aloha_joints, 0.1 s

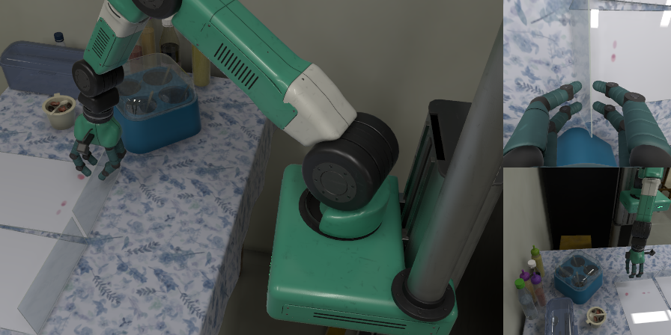R joints 24 54 96 8 23 -29, 567 -216 81, 14 0 -99, 99 -4 14, 15, tips 18 -15 147, 18 16 146, -18 16 146, -18 -16 146. Torso joints 866. Camera 148 681 959, 7 -73 -68, -99 -13 4
[0.427, 0.937, 1.680, 0.138, 0.398, -0.512, 0.12, 0.018, -0.015, 0.147, 0.018, 0.016, 0.146, -0.018, 0.016, 0.146, -0.018, -0.016, 0.146, 0.866]

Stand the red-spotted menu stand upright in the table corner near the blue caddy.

[0.426, 0.950, 1.674, 0.141, 0.391, -0.514, 0.00, 0.018, -0.003, 0.141, 0.018, -0.001, 0.139, -0.018, -0.001, 0.139, -0.018, 0.000, 0.139, 0.866]
